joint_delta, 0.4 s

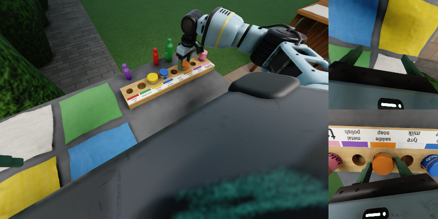R joints 102 54 -77 78 81 -88 9, 573 -411 856, 0 0 -100, -25 97 0, 65. L joints 118 74 -78 129 98 -99 55, 379 331 984, 0 0 -100, 1 100 0, 110. Torso joints 399. Base. Head -31 61. Camera 173 -34 1285, 42 -25 -87, -52 -85 0

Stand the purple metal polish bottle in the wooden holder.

R506501503503502491501504 B500500500
